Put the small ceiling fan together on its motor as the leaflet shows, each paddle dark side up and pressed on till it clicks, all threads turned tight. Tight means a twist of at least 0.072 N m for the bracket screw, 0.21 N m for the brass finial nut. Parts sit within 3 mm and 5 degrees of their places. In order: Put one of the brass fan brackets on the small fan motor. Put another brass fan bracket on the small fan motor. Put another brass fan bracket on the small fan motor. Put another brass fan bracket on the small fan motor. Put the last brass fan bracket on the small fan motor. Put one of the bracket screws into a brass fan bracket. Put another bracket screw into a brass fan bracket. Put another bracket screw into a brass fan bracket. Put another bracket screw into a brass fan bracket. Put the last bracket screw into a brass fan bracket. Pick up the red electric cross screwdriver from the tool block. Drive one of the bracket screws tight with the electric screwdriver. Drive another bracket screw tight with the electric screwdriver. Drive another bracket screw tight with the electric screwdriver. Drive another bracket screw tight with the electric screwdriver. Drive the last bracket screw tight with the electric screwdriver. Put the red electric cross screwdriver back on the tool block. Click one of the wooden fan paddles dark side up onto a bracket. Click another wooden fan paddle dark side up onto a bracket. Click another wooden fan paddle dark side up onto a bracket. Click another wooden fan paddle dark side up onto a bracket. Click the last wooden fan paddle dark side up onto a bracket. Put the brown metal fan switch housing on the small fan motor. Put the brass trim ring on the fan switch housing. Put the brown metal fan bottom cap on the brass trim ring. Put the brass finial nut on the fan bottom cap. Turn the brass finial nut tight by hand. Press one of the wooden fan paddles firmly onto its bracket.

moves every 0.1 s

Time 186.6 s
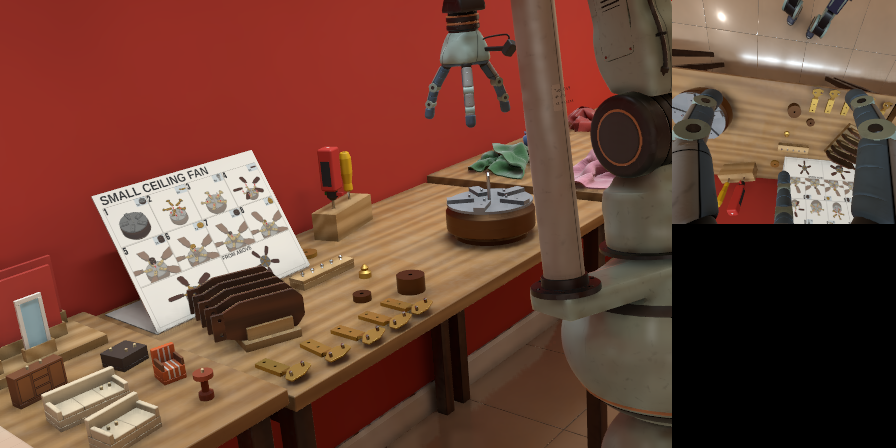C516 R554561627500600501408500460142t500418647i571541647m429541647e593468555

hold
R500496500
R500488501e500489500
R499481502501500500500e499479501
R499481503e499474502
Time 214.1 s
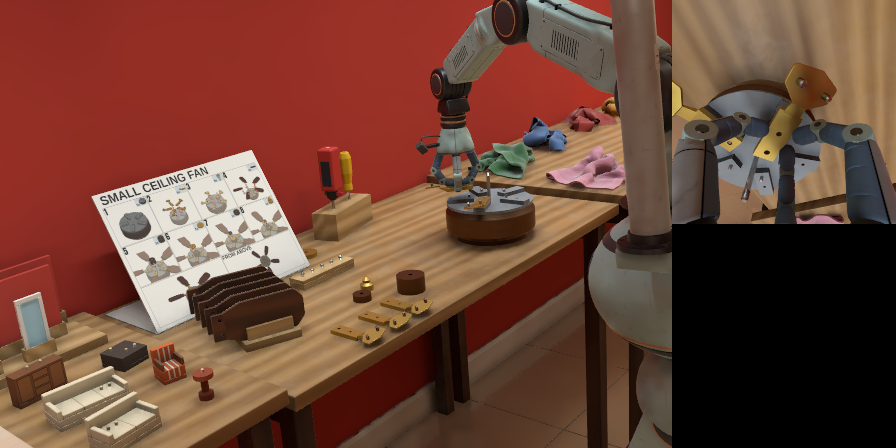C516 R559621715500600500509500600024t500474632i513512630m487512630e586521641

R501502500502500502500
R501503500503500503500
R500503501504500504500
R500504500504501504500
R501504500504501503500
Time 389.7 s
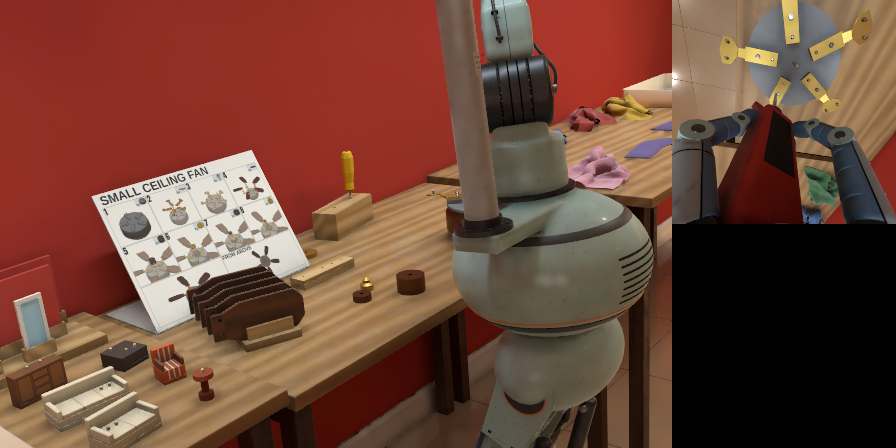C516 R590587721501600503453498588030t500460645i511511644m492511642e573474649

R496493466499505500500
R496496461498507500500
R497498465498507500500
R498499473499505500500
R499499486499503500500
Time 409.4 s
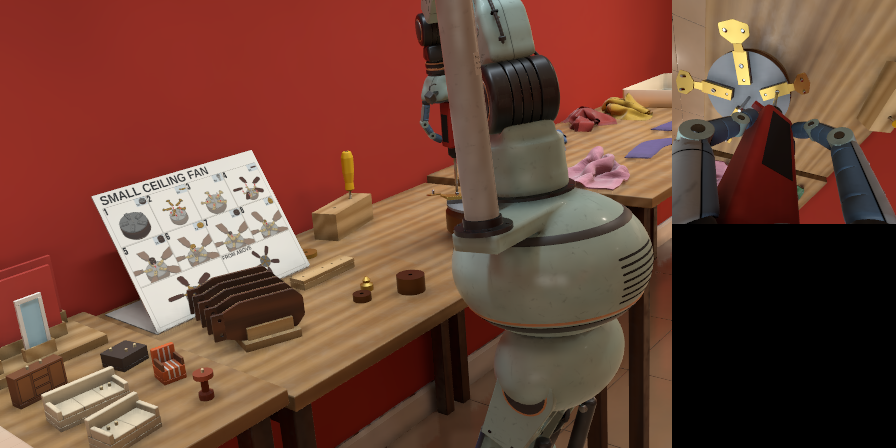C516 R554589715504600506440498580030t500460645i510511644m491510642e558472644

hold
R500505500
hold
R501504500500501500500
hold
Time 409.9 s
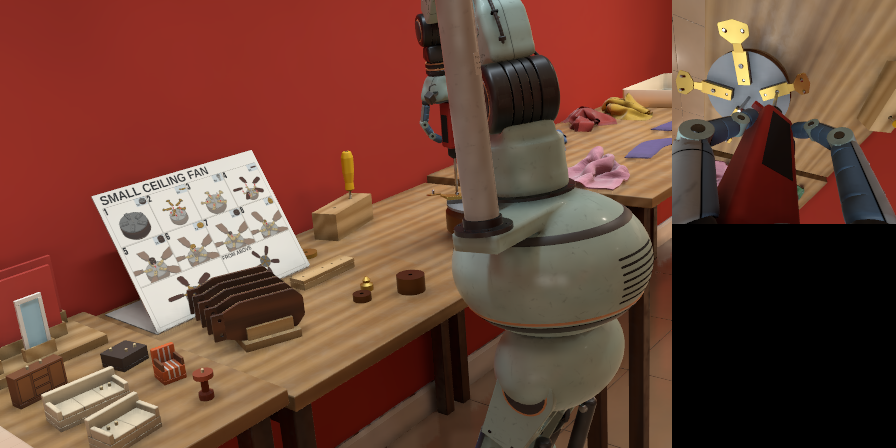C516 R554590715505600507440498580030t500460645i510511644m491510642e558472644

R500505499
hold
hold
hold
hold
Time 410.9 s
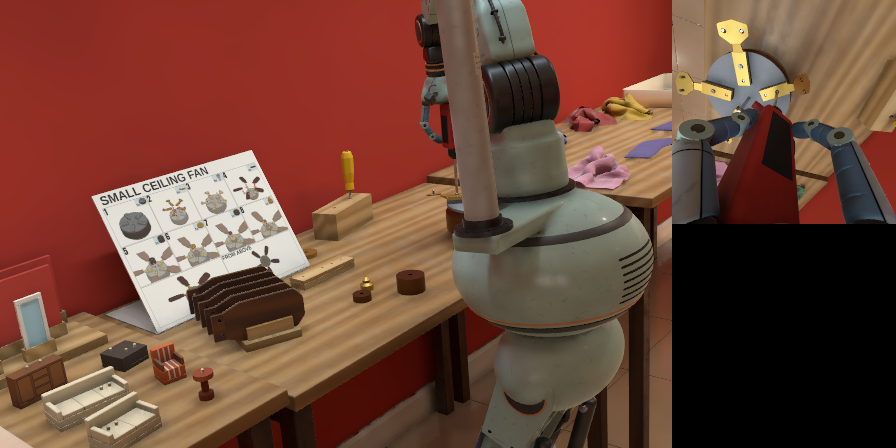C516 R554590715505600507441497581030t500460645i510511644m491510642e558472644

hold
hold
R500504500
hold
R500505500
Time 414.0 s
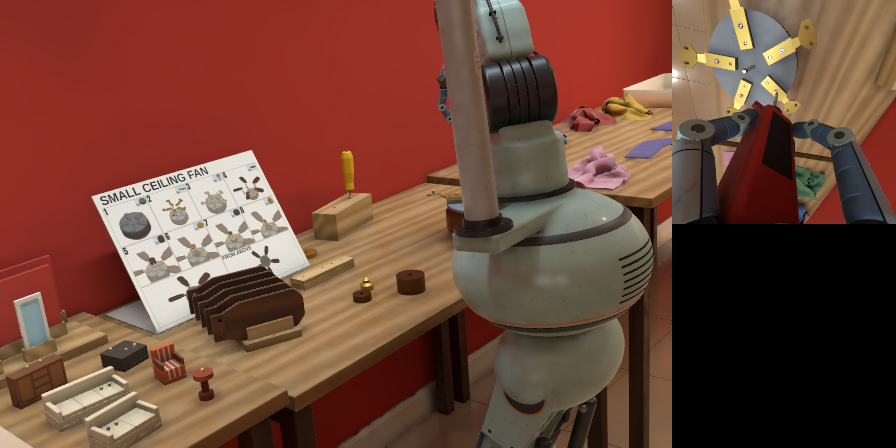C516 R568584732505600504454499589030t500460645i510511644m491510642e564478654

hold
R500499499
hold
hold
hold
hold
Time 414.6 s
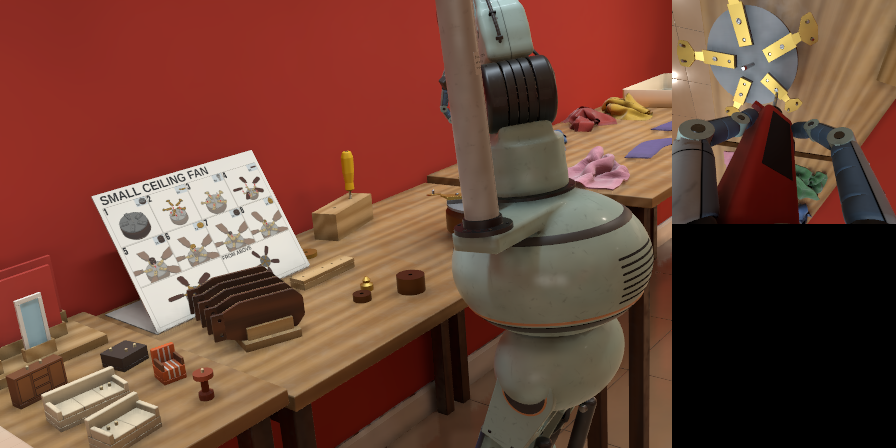C516 R569585733505600504454498589030t500460645i510511644m491510642e564479654

R501501499
R501503498501500499500
R502503498
R501503498501499499500
R501503498
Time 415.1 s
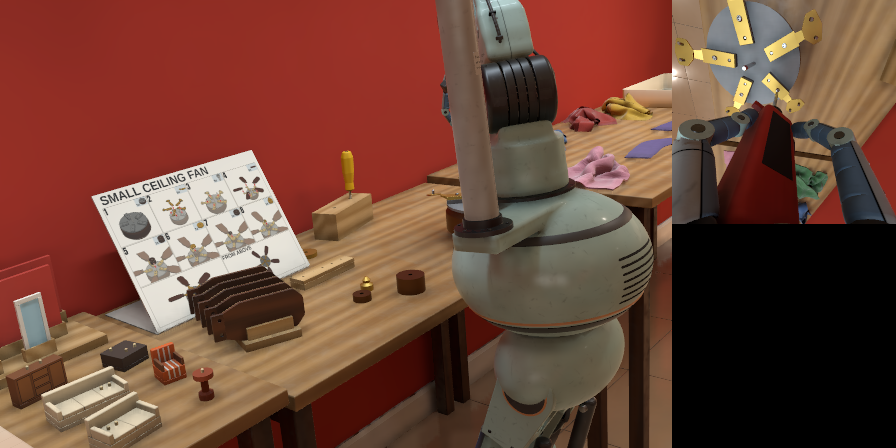C516 R569587732506600506453498588030t500460645i510511644m491510642e564478654

R500504499500500500500
R500503500
R500503500
hold
hold
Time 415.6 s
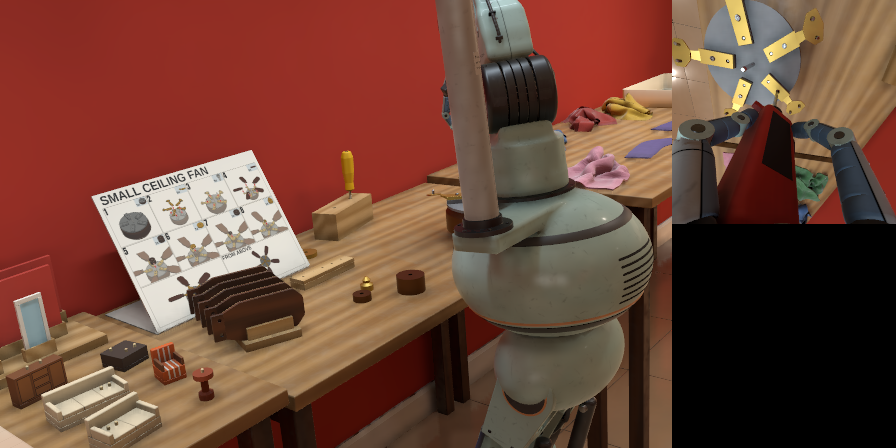C516 R569589732506600506453498588030t500460645i510511644m491510642e564479655

hold
R500501500
R500503500
R500505500
R501506500
hold
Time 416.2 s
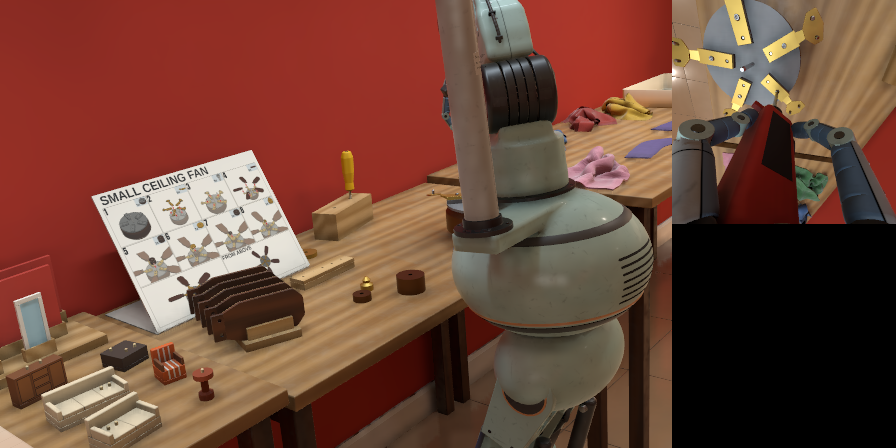C516 R569589732506600506453497588030t500460645i510511644m491510642e564479655

R501505500
hold
R500505500500501500500
hold
hold
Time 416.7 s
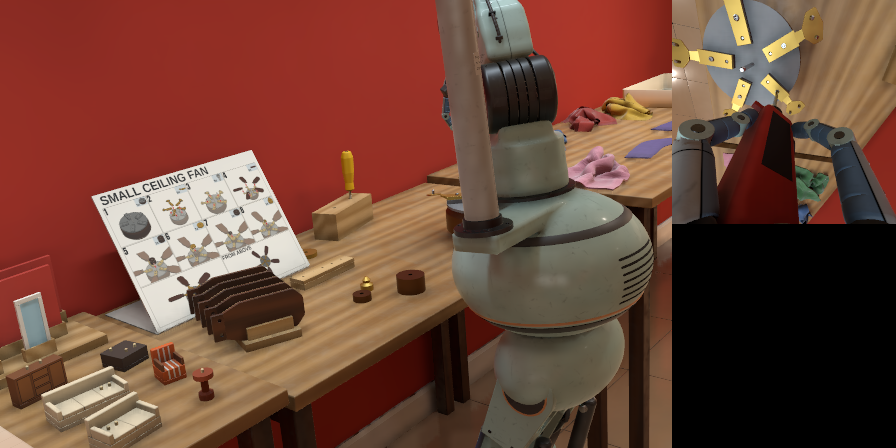C516 R569589732506600506454497589030t500460645i510511644m491510642e564479655

hold
R501505500
hold
hold
hold
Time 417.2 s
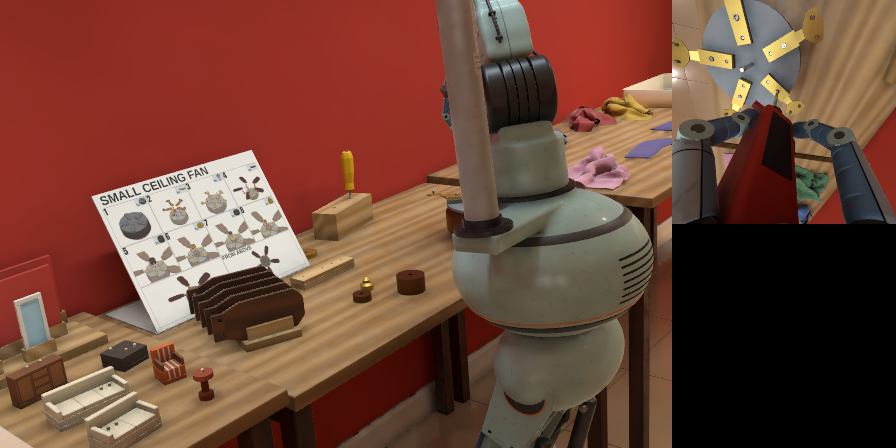C516 R569589732506600506454497589030t500460645i510511644m491510642e564479655

R500505500500501500500
hold
hold
R501505500
hold
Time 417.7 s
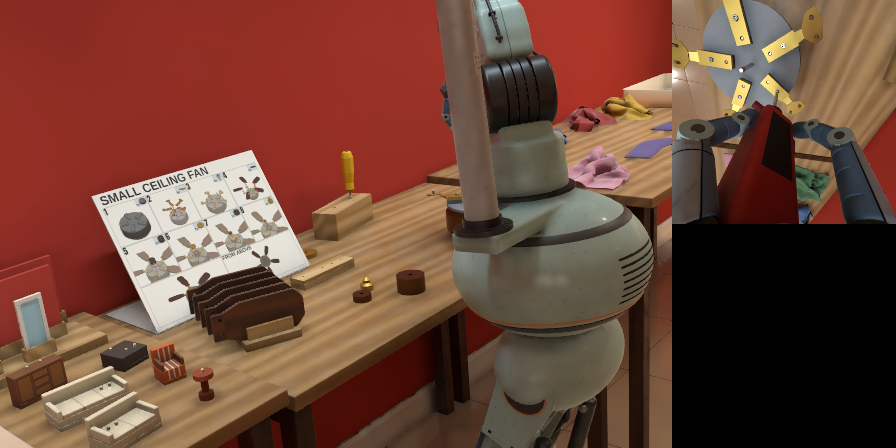C516 R569590732506600506455497589030t500460645i510511644m491510642e564479655

hold
hold
hold
R500505500500501500500
hold
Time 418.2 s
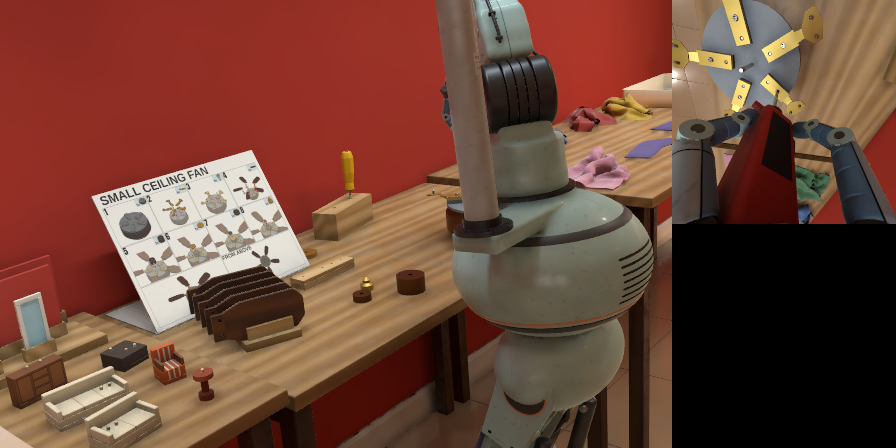C516 R569590732506600506455497589030t500460645i510511644m491510642e564480655

hold
R501505500
hold
hold
hold
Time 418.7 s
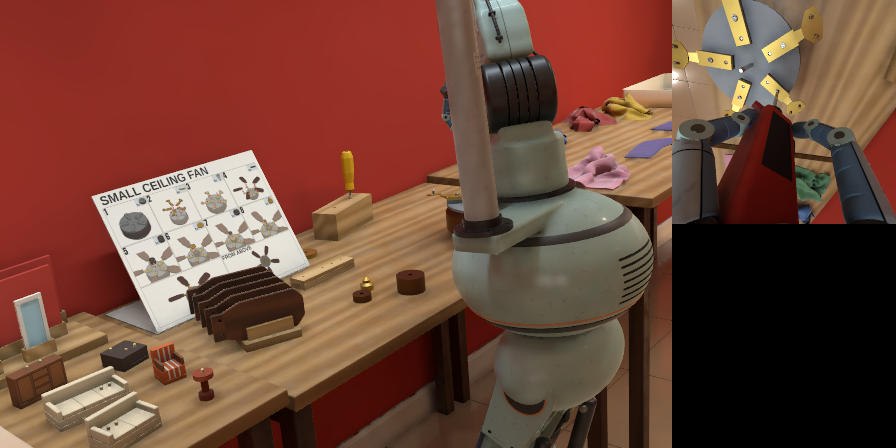C516 R569590732506600506456497590030t500460645i510511644m491510642e564480656

hold
R500505500
R500505500500501500500
hold
hold
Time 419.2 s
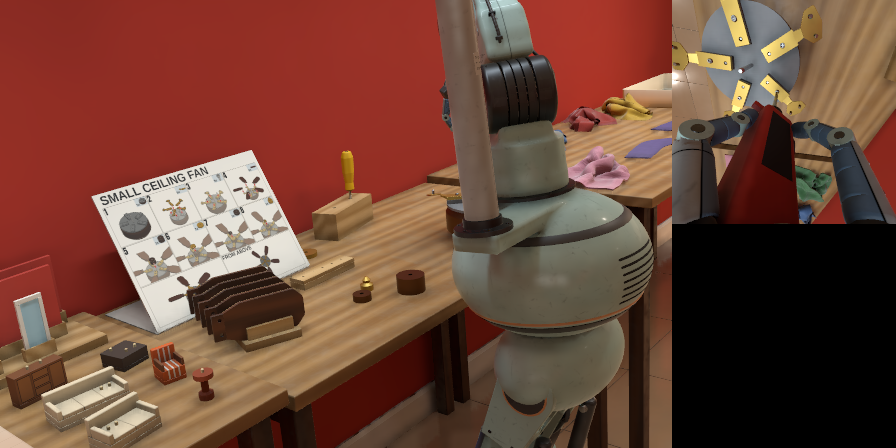C516 R569590732506600506456497590030t500460645i510511644m491510642e564480656

hold
R501505499
hold
hold
R500505500
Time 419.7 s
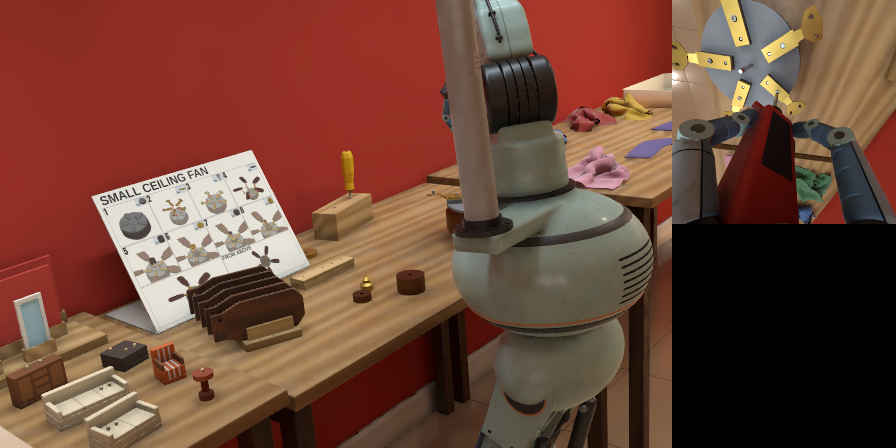C516 R569590732506600506456497590030t500460645i510511644m491510642e564480656

R500505500500501500500
R500499500500500500500
hold
hold
hold
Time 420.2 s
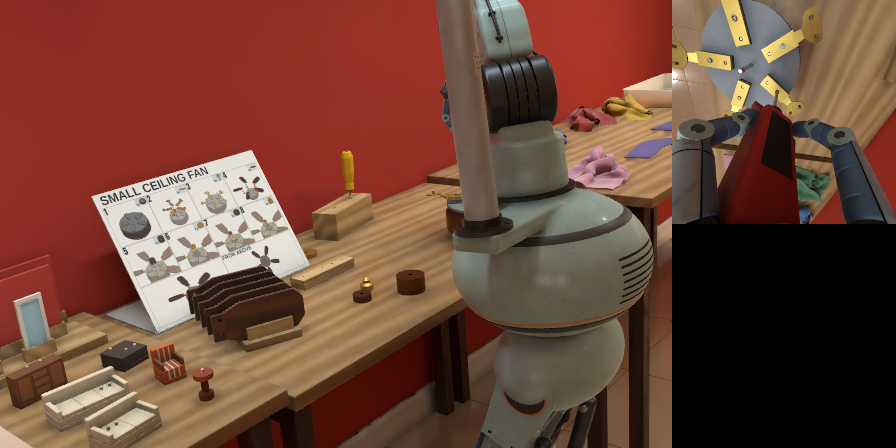C516 R569590732506600506455497589030t500460645i511511644m491510642e564480655

hold
hold
R500499500500500500500
R500497500500498500500
R500493500500497500500
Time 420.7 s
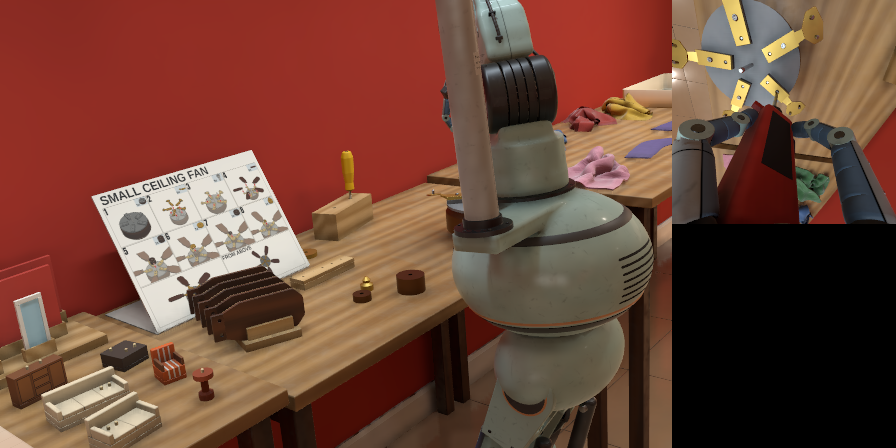C516 R569590732505600506454497589030t500460645i511511644m491510642e564479655

R498489501500496500500
R491485504500494500500
R482483509500492499500
R471484516499491499500
R460485521499489500500
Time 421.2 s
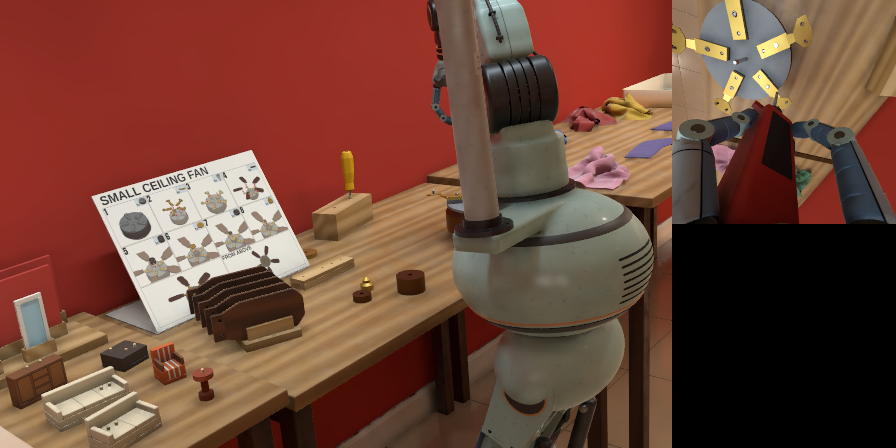C516 R562582736505600506443498582030t500460645i511511644m491510642e561479655

R453490522499487500500
R448493521500486500500
R446498517500487500500
R444500515500487500500
R444503512500486501500
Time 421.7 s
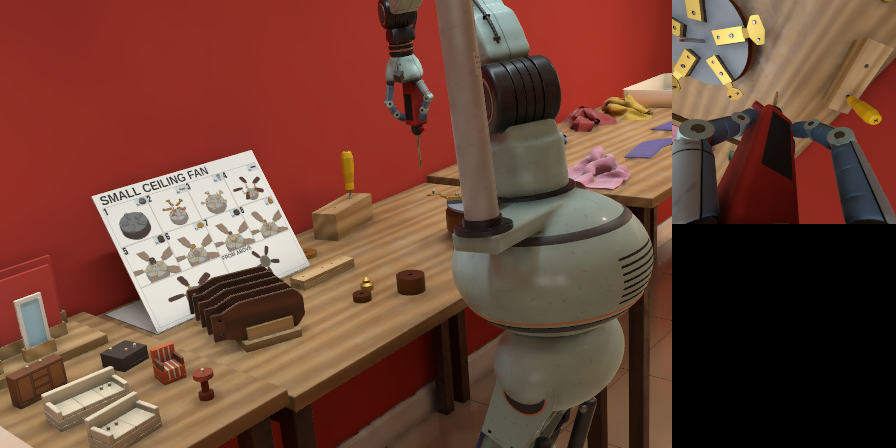C516 R533580746504600506425499566030t500460645i511511644m491510642e549489662

R444506508500486501500
R443509504500487500500
R443512501500487500500
R444514499501487501500
R446516496501488501500
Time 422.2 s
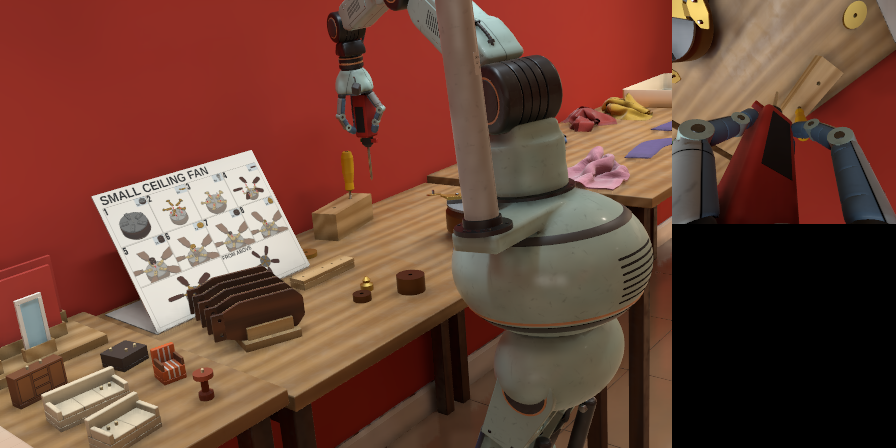C516 R502585748502600507410499544030t500460645i511511644m491510642e534502666

R450518493500489500500
R457518492500490500500
R466516493500492501500
R478511495500495501500
R489506497
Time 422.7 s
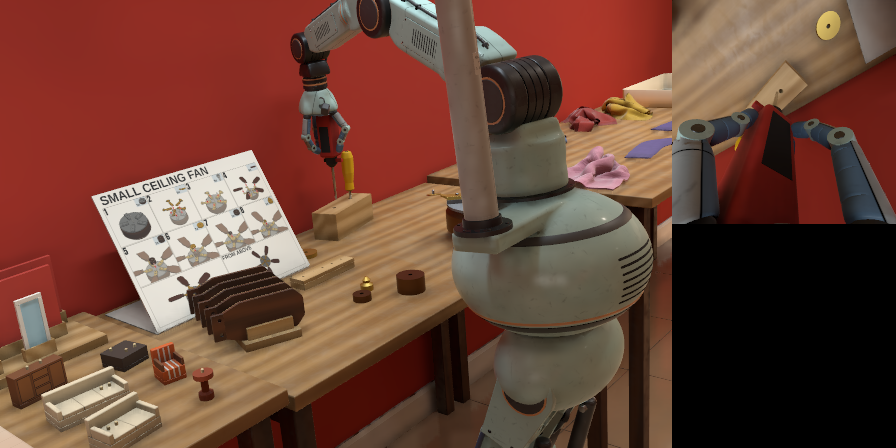C516 R481594745501600507405499530030t500460645i511511644m491510642e523513667

hold
hold
hold
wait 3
R500500500501499500500
R500502501502499500500
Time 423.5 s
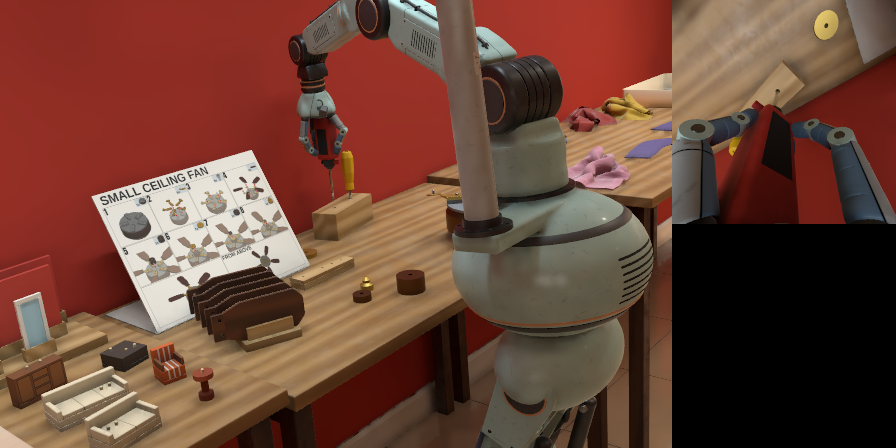C516 R480595745500600507404498528030t500460645i511511644m491510642e523514667

R500503501502500499500
R500504501502500499500
R499504500502500500500
R499504501502500500500
R500503501
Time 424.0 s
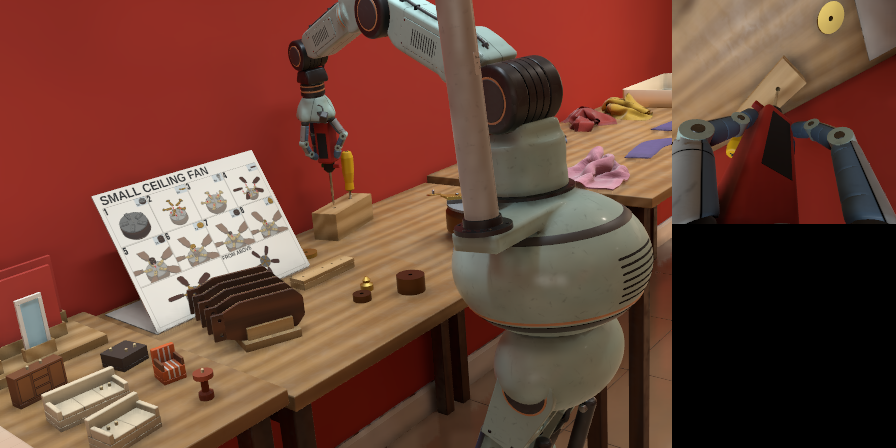C516 R479598745501599511404498528030t500460645i511511644m491510642e523513666

R500504500
R500504500
R500505500
R501505500
R500499500
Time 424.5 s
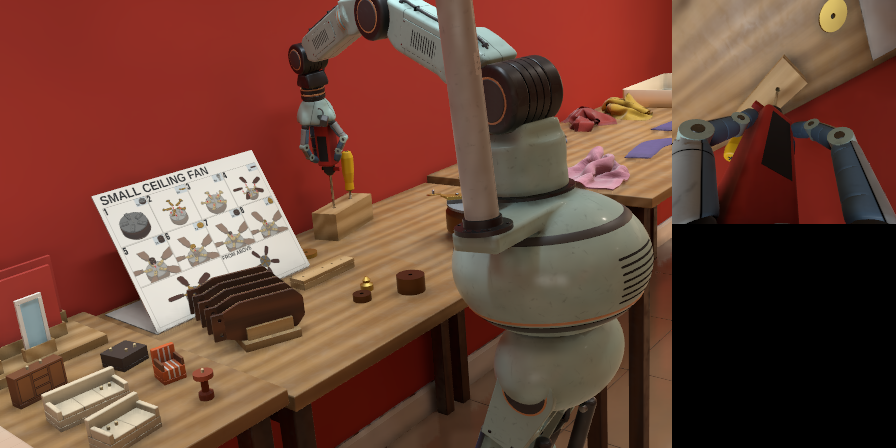C516 R479600745501599512404498528030t500460645i511511644m491510642e522514667

hold
R500499500
hold
hold
hold
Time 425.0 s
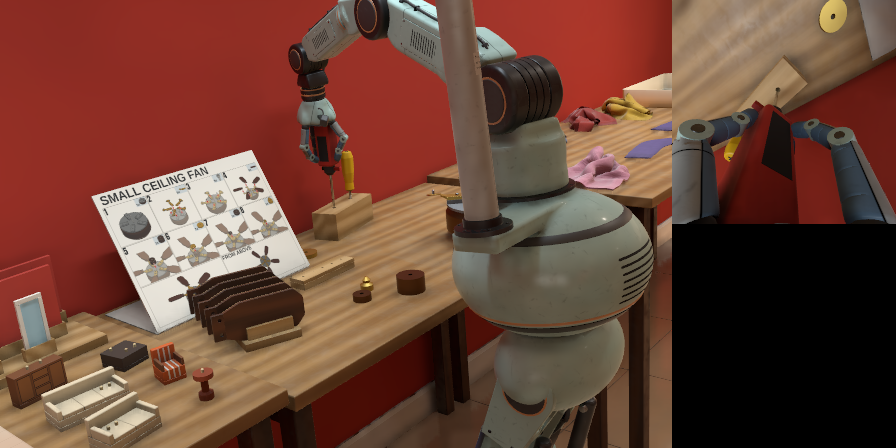C516 R479600745501599511404498528030t500460645i511511644m491510642e522514667

R500497500
R500494500
R500491500
R500490500
R500491500
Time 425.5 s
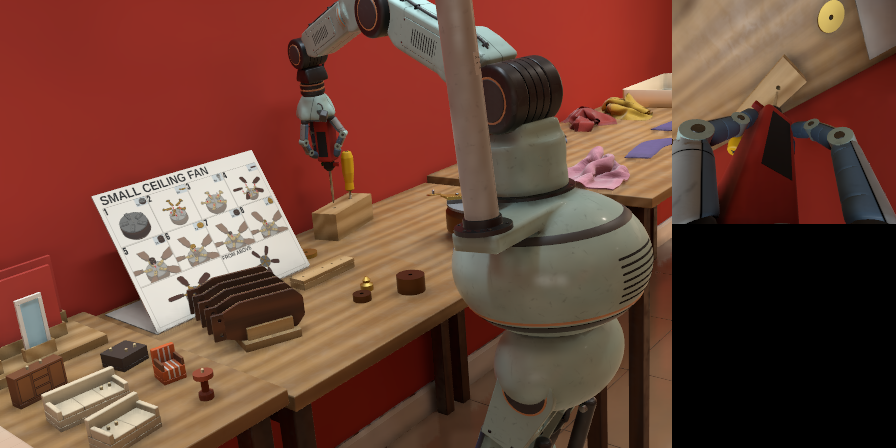C516 R479596745501599511404498528030t500460645i511511644m491510642e523513666

R500493500
hold
hold
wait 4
R501501499
R501503499499499500500
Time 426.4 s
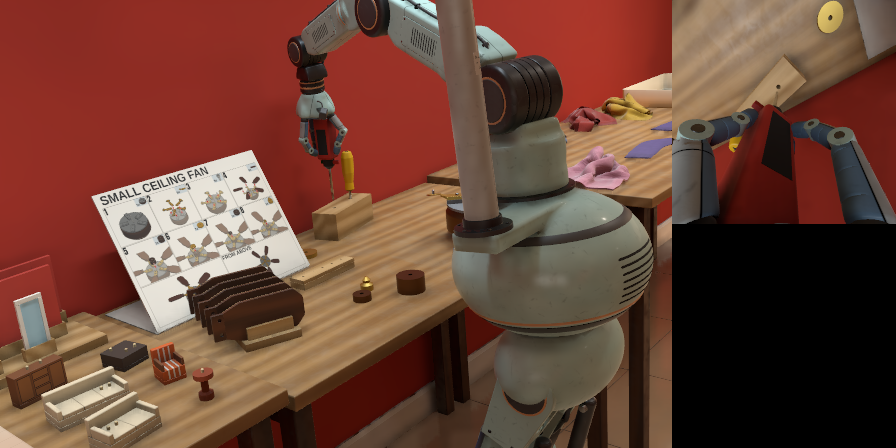C516 R479596745501599511404498528030t500460645i511511644m491510642e523512666

R500503500498499500500
R500504500498500500500
R500504500
R501504499499500500500
R501503499
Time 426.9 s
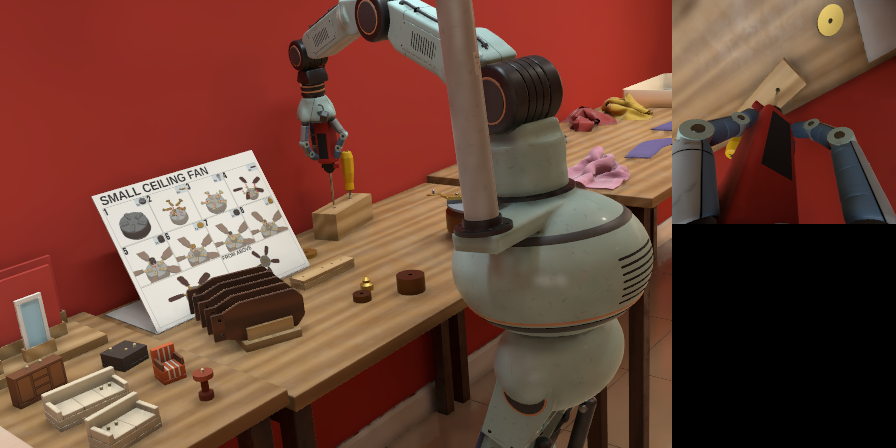C516 R480598745501600508404498527030t500460645i511511644m491510642e523515667

R500504500
R500504500
R500504500
R500504500
R500503500
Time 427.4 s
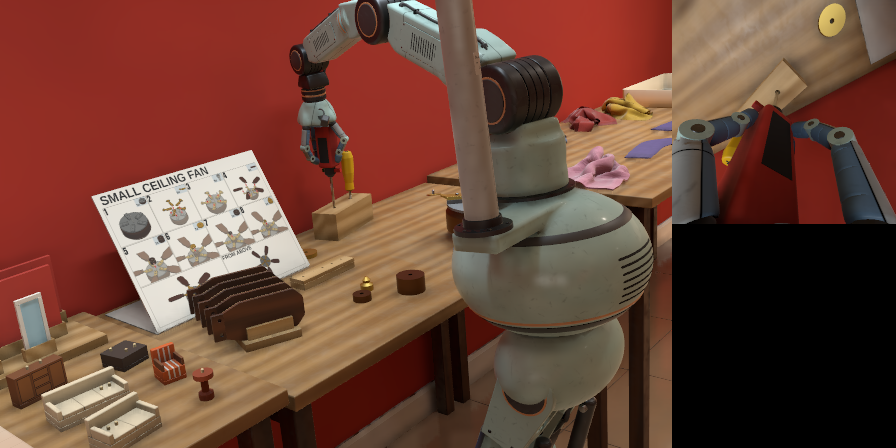C516 R480601745501600508404498527030t500460645i511511644m491510642e523516668

hold
R500500499
hold
hold
R500502500
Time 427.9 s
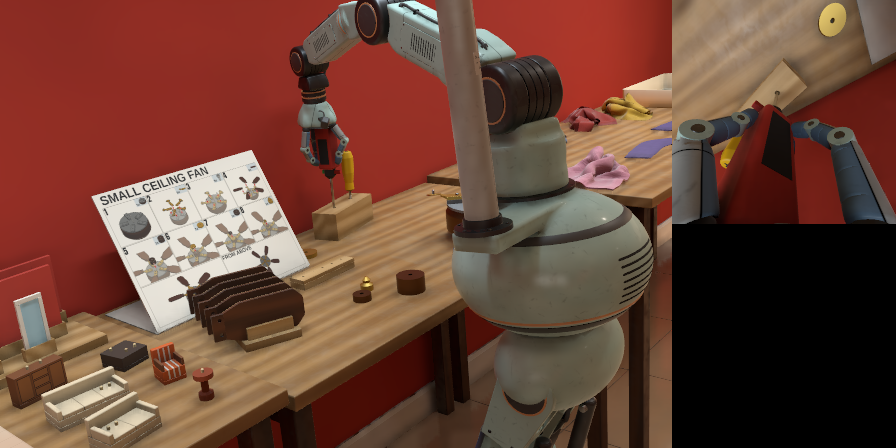C516 R480602745501600508404498527030t500460645i511511644m491510642e522516668

R500507500
R500512500
R501516500499501500500
R500517500
R500517500
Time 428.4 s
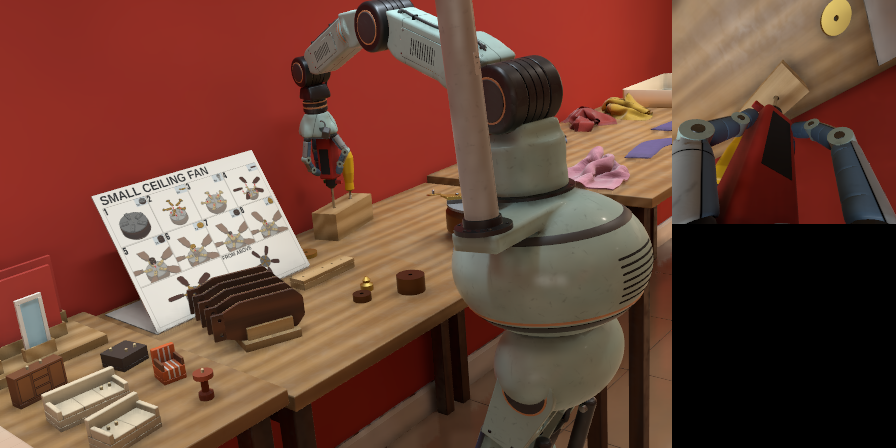C516 R480609745500600507404498528030t500460645i510511644m491510642e522520669

R500514500
R500510500
R500506500
R500504500
hold
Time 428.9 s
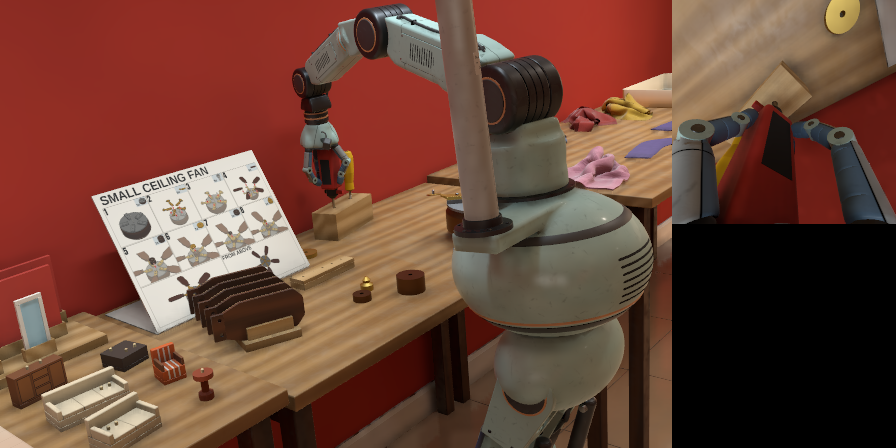C516 R480615745500600507404498528030t500460645i510511644m491510642e521523670

hold
hold
hold
R501500499t500535486i481476480m509479489
Rt500513497i493492495m504494497
R500499500t500499500i501500500m499500500
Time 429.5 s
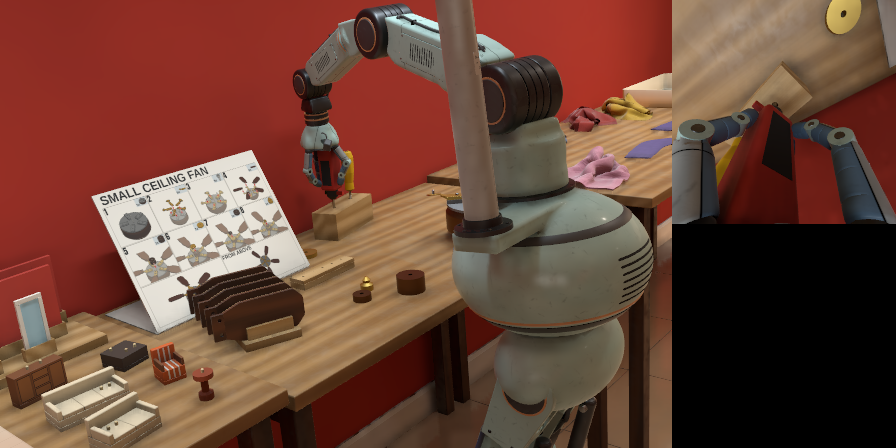C516 R480615745500600507404498528031t500460645i510512644m491511642e521523670

Rt500497500i503501500m497501500
Rt500495500i505501500m495501500
Rt500485501i528512502m472512503
Rt500484501i528511502m467514502
Rt500492501i521508501m476510502
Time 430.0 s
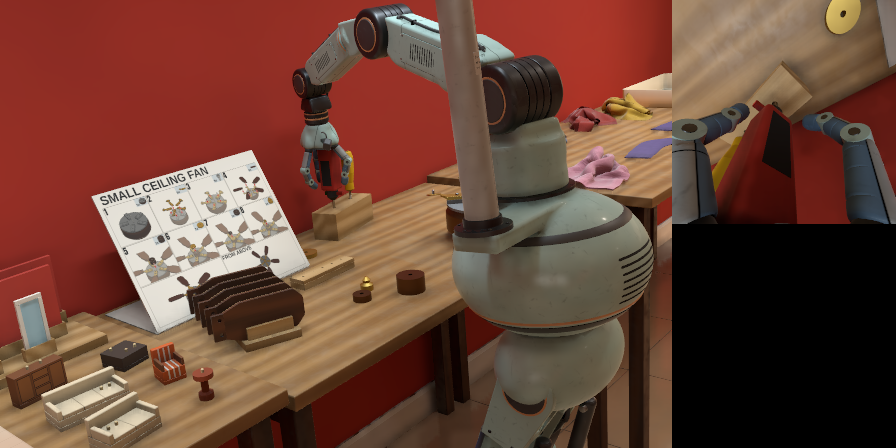C516 R480615745501600507404498528070t500445646i531521646m469520646e521523670

Rt500502500i509503500m491503500
Rt500508500m499500501
Rt500510500
hold
hold
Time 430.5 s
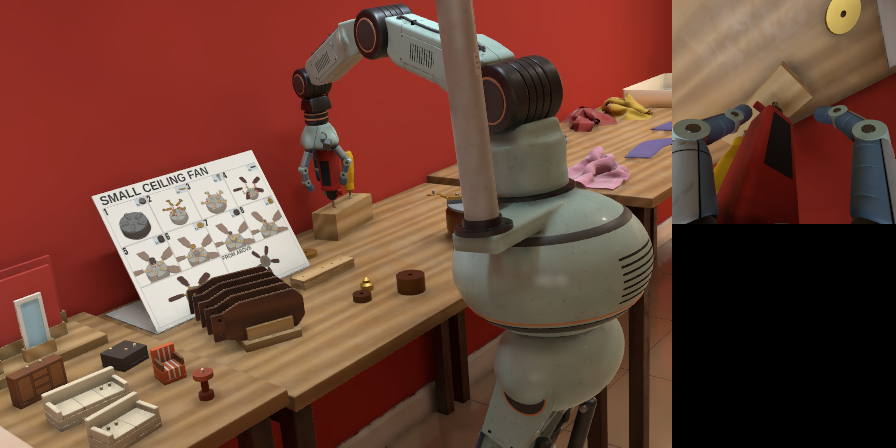C516 R480615745501600507404498528077t500453646i539524646m460524646e521523670

hold
hold
hold
R500491499
R500482499
R500472498
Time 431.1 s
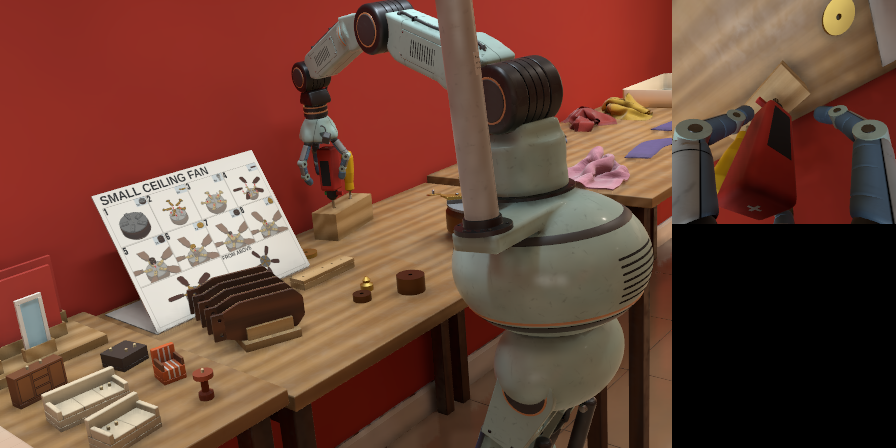C516 R480610745501600507404498528076t500454646i539524646m460524646e522521669

R500465497
R500460497
R500461497
R499468498
R499478499
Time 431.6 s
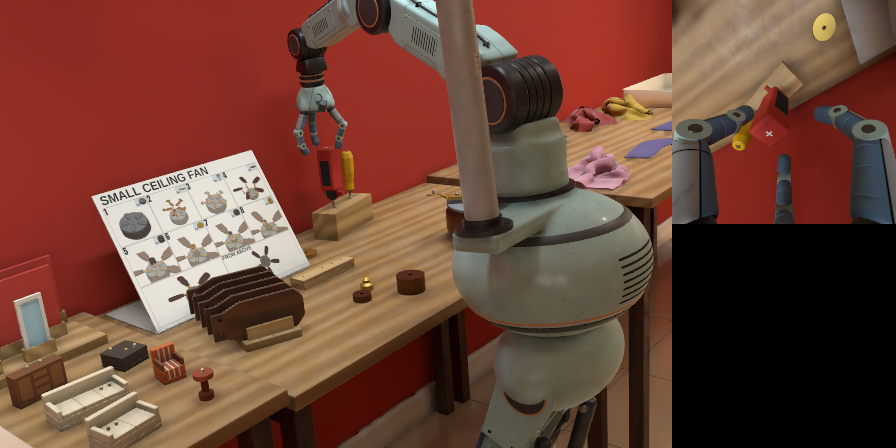C516 R479591744500600508404498528076t500454646i539524646m460524646e523511666

R500489499
R500497500
hold
hold
R492499492499502500500t500506500i495496500m505497500
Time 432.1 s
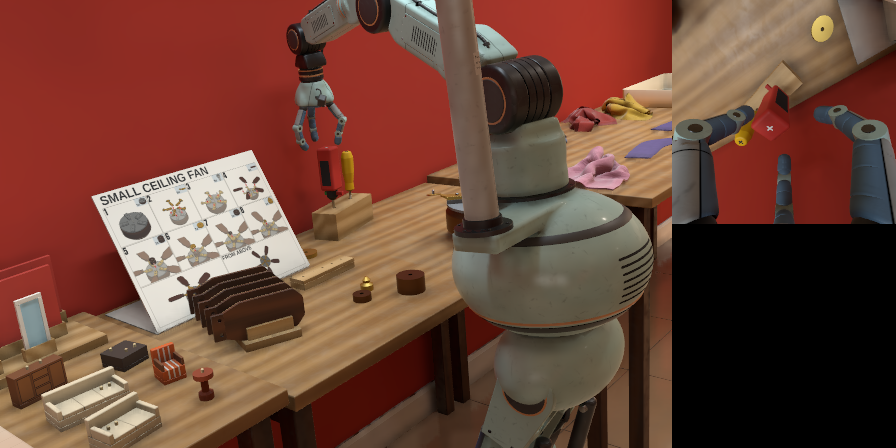C516 R479589743501600507404499529076t500454646i539524646m460524646e523510666

R483498483499504499500t500512500i490493500m510494500
R473497473499505499500t500512500i490494500m510494500
R466496464499507499500t500511500i490494500m510494500
R461498457498508498500t500511500i490494500m510494500
R461500453498508498500t500511500i490494500m510494500
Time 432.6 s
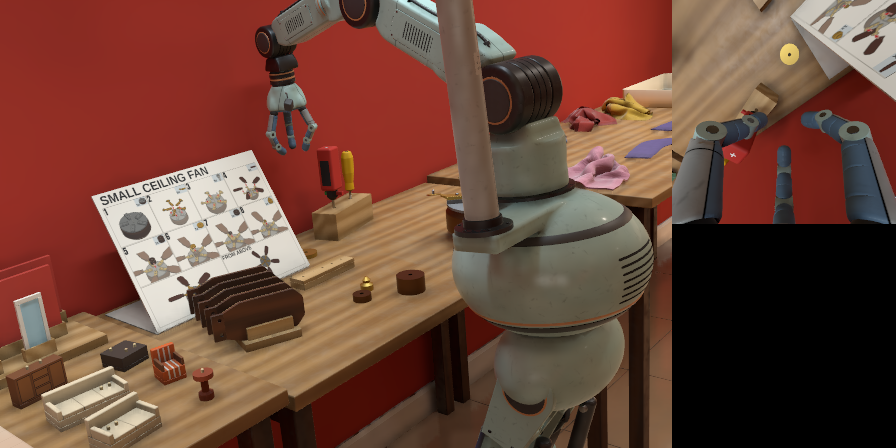C516 R464587727503600505408501539046t500470646i527515646m473516647e516507658

R462501450498509498500t500504499i494497498m506496498
R463502446498509498500t500517493i479488489m521487489
R466504445499509498500t500505499i493496498m507496498
R469504444499509498500t500516493i481489490m519489490
R472505443499509498500t500498502i502501503m499501503
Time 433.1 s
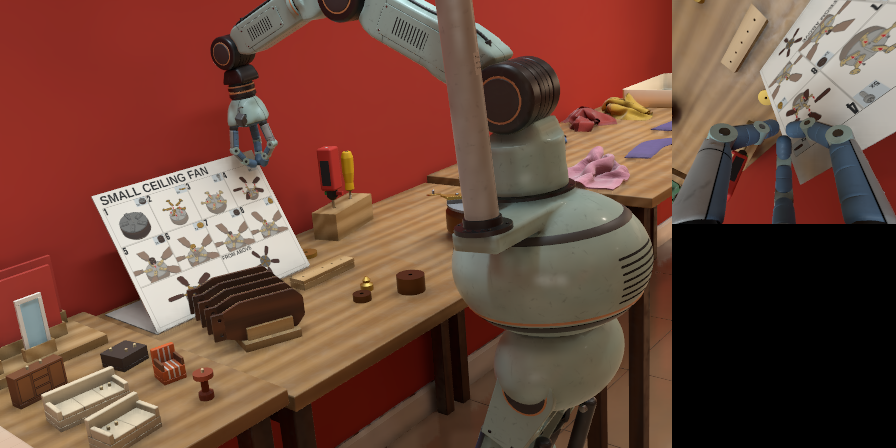C516 R444589695508600502417506555002t500488641i507504639m493504640e506502644

R475507443499509498500t500493504i510506506m491505506
R478508440500509497500m488508507
R481508439500508497500
R484509439501508497500i503502501
R487510439501509497500t500499500
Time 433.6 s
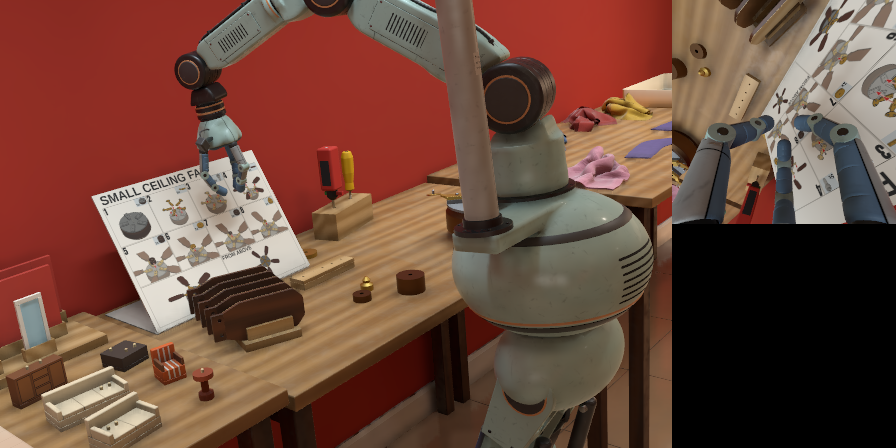C516 R433594662514599502427509568028t500478647i519511647m482511647e499499629

R490512439501509498500m499500500
R493513438502509498500
R497514438503509497500
R500515438503508497500
R503517438503508498500
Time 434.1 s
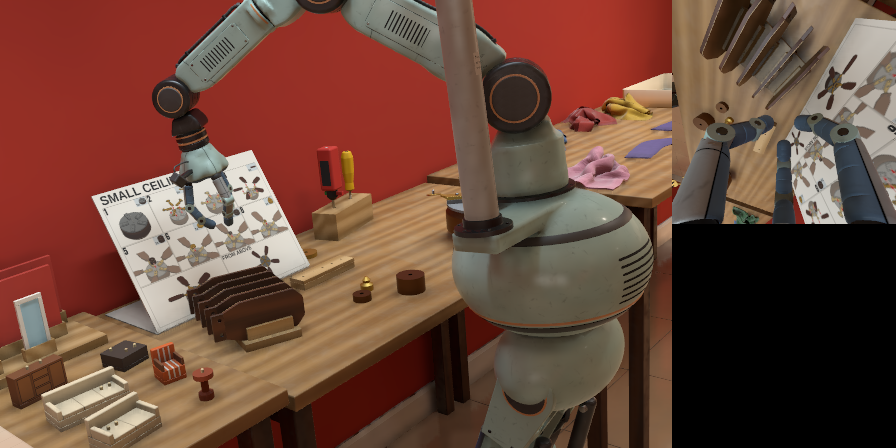C516 R431602627519598505440508580028t500478647i519511647m481511647e494497613

R506517440503509498500
R510518441503509498500
R512520442504508498500
R514521447504508499500
R515521452504507499500
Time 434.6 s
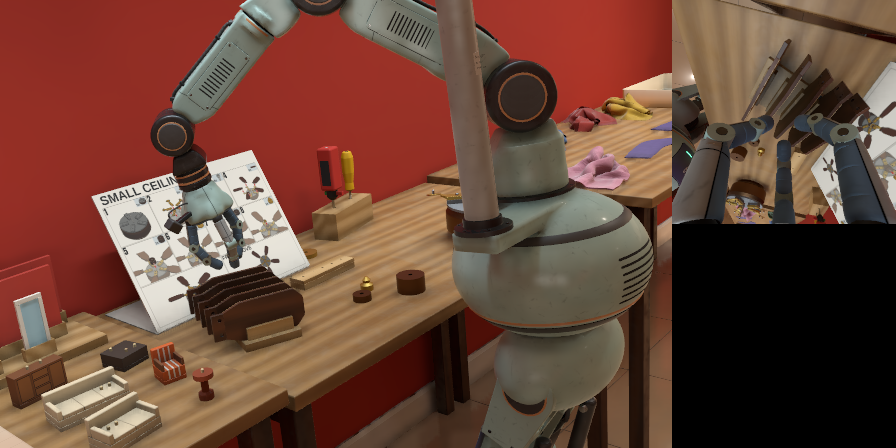C516 R438613596523597509454502589028t500478647i519511647m481511647e492497596

R512518463503505499500
R508512476502504500500
R505507488
hold
R500500500
hold
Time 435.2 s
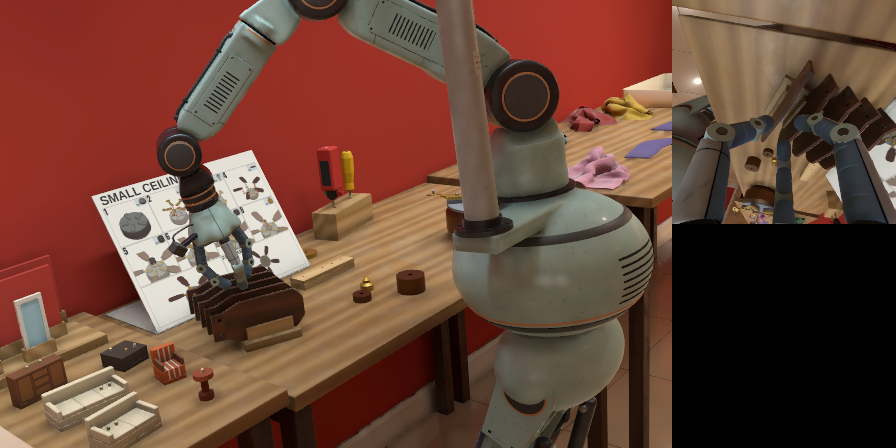C516 R441617587523597511458500591028t500478647i519511647m481511647e491498589

hold
R499504501
R498508502
R497513502500499500500
R497516501
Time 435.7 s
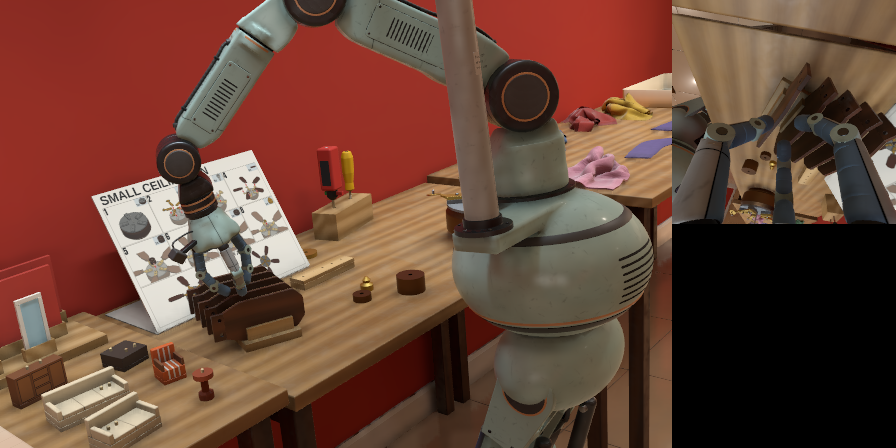C516 R440621588523597511457500590028t500478647i519511647m481511647e489501590

R498518501
R499518500
R500517500500500500500
R501514499
R501510499
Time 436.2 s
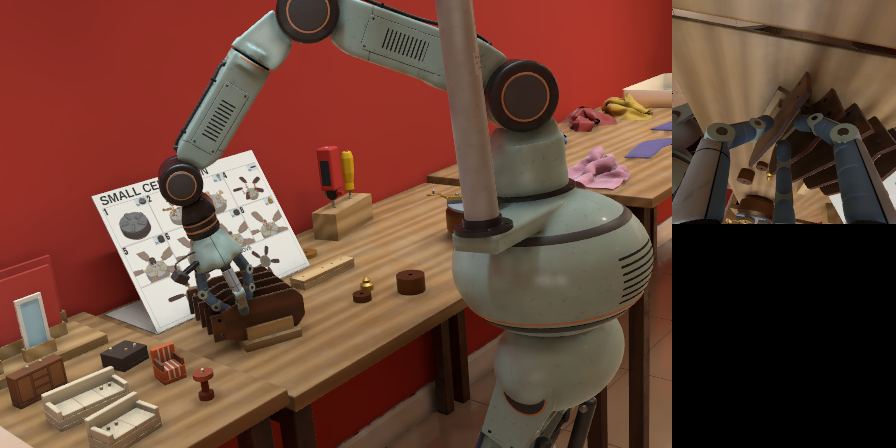C516 R440630588524597511457500590028t500478647i519511647m481511647e486507589

R500507499
R500504499
hold
R500500500
hold
Rt500505500i495497500m504498500
hold
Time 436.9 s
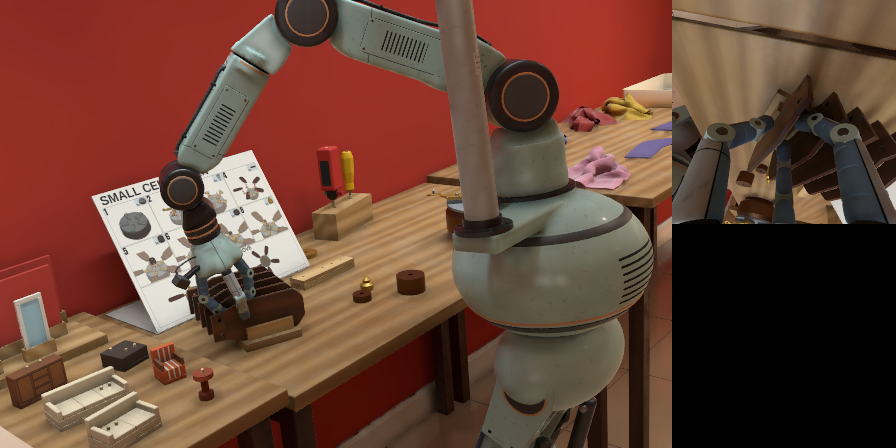C516 R440632588524597511457500590027t500479647i518511647m481511647e485508589

Rt500505500i495497500m504498500
Rt500505500i495497500m505497500
Rt500505500i495497500
Rt500505500i495497500m505497500
Rt500505500i495497500m505497500
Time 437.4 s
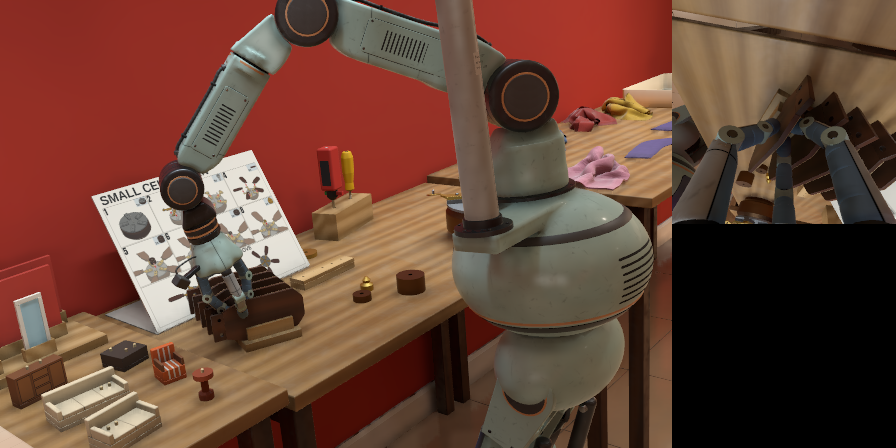C516 R440632588523597511457500590011t500487647i511507647m488507647e485508589

Rt500500499i499499500m505497500
Rt500499499i500499499m505497499
Rm506496499
Rt500517492i481488487m517490488
Rt500531481i465480470m531481471
